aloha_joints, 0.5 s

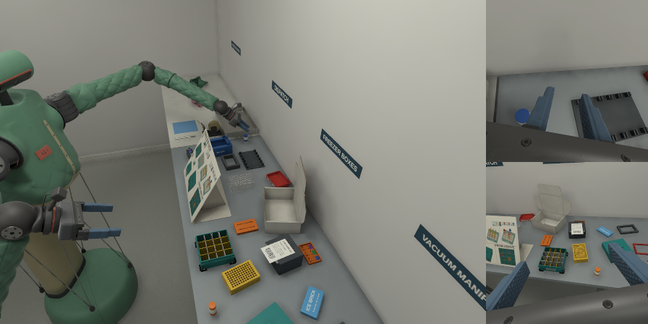R joints 23 52 20 125 -100 81 -10, 666 -468 456, 77 47 -43, 57 -81 13, 110. L joints 101 63 -122 83 -117 24 44, 968 609 146, 77 0 -64, 1 -100 0, 36. Torso joints 726. Base. Camera 1062 -986 1042, -6 81 -59, 100 7 0
[1.765, 1.102, -2.125, 1.451, -2.040, 0.416, 0.771, 0.32, 0.401, 0.904, 0.348, 2.177, -1.749, 1.418, -0.175, 1.00, 0.726, 0.000, 0.000, 0.000]

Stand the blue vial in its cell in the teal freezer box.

[1.715, 1.176, -2.130, 1.416, -1.943, 0.327, 0.615, 0.32, 0.397, 0.902, 0.348, 2.177, -1.751, 1.416, -0.178, 1.00, 0.729, 0.000, 0.000, 0.000]
